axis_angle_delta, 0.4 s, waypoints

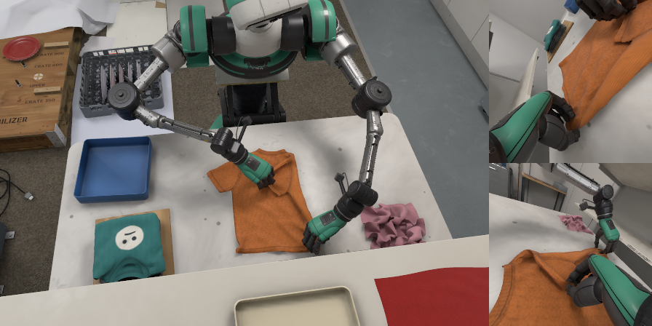R 492 -5 28, -10 26 -96, 65 75 14, 0, tips 13 46 121, 17 58 126, 4 56 125, -13 49 122, -28 52 109. L 727 123 17, 29 2 -96, -13 99 -2, 22, tips 15 -29 124, 21 -66 125, 4 -66 125, -13 -64 122, -28 -66 109. Base. Camera 1097 -156 1093, -53 7 -85, 10 99 2

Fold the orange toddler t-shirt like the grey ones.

right thumb: 0.6 2.3 -1.2; index: 0.2 -2.0 -0.8; middle: 0.1 -0.9 -0.4; ring: 0.0 0.0 0.0; little: 0.0 0.1 0.0
left position: 0.0 -0.4 0.0; gripper: 1.0; thumb: 0.0 -0.6 0.0; index: 0.0 0.6 0.0; middle: 0.0 0.8 0.0; ring: 0.0 0.6 0.0; little: 0.0 0.6 0.0
base: 0.0 0.0 0.0
